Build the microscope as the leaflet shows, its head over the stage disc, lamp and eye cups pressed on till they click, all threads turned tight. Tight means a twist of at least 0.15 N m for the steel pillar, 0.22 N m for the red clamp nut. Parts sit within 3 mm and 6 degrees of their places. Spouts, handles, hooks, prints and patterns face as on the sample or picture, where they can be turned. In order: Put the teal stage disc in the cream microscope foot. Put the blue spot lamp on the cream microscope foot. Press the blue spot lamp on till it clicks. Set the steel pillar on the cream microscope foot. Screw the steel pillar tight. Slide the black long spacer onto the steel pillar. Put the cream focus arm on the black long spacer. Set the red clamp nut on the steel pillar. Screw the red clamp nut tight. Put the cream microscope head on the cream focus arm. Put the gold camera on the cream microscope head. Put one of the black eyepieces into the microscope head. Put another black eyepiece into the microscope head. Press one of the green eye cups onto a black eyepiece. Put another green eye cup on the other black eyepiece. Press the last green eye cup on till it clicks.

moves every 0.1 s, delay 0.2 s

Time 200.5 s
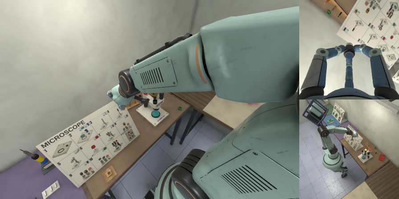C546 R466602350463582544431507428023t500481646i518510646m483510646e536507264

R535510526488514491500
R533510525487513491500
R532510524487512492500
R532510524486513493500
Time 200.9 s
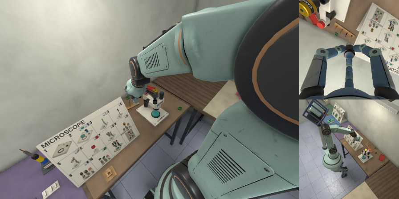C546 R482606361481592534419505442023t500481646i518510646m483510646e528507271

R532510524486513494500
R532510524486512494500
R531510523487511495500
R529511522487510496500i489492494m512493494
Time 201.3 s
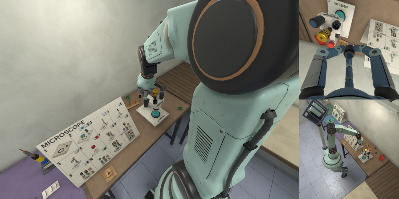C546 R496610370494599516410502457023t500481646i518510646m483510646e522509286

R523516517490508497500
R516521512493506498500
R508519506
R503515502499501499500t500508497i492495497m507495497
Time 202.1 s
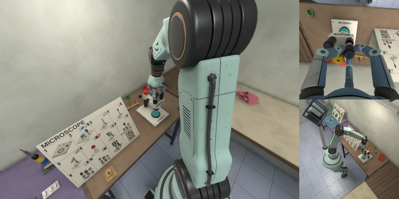C546 R507621377500600500405500469024t500481646i518510646m483510646e520515304

R500501499
R500502499
R501502499
R501503499
R501504499500501499500
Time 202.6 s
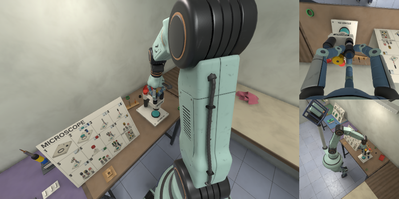C546 R507622377500600500405500469024t500481646i518510646m483510646e520515304

R500504500
R500505500500500500500
R500505500
R500505500
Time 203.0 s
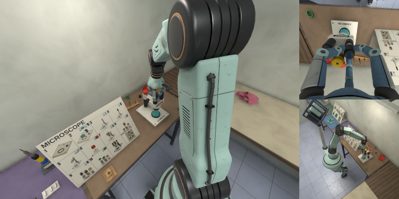C546 R508624377501600500405500470024t500481646i518510646m483510646e520515304

R500505500
R500505500
R500505500
R500505500
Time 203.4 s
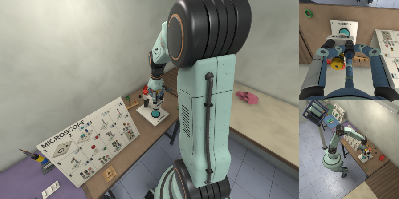C546 R508626377501600500405500470024t500481646i518510646m483510646e519516305

R500505500
R500505500
R500505500
R500504500
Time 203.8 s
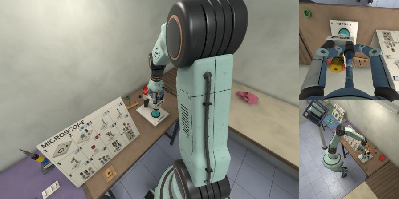C546 R508628377501600500405500470024t500481646i518510646m483510646e519516306

R500500500t500508496i490494495m508494496
Rt500509496m509494496
R500500500
hold
hold
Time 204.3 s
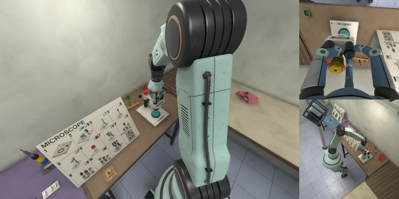C546 R508628377501600500405500470024t500481646i518510646m483510646e519516307

hold
Rt500506497i494496497m506496497
R500500500500501500500t500501499i498499499m501499499
Rt500498500i501501500m499501500
R500499500500500500500t500497500i503502500m497502500
R500491500500499500500t500493500i506503500m494503500
R501481500501500500500t500497500i502501500m498501500
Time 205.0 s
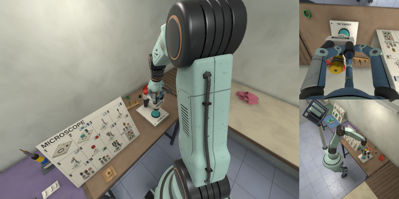C546 R508628377500600500404500470027t500479646i519511646m481511646e519516306

R505470502504502500500t500491500i507504500m492504500
R510463503508503500500
R515464505513505500500i505503500m494503500
R519470507516507501500
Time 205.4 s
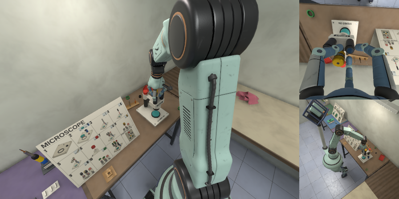C546 R510617378501600506404502472044t500469646i526515646m474515646e521513298

R523478509518508501500
R526486511517508500500
R529494513515509500500
R533499515513511500500
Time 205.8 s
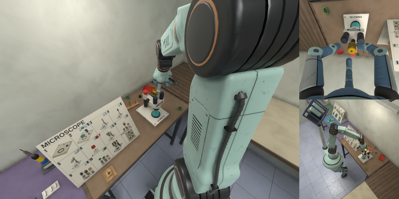C546 R518607381501596528402506483049t500468646i528516646m471516646e524509285

R538503517508512500500
R539508519502512500500
R536523519496512501500
R532538517491511502500
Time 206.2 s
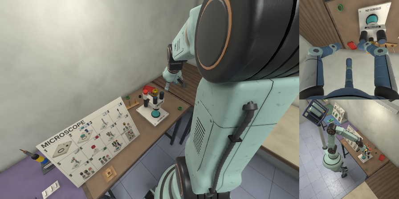C546 R535608390507591541400507502049t500467646i528516646m471516646e525510288

R527546514490509502500
R523550511491507502500
R520552509491506502500
R519552510491507503500
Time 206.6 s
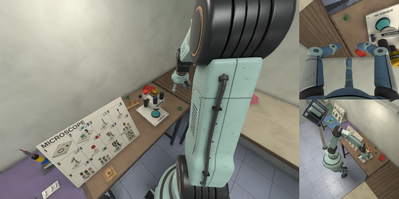C546 R547626395509596527401505515049t500467646i528516646m471516646e529516308

R518552510490507504500
R519552510490507504500
R519551509491506504500
R518551509491506504500
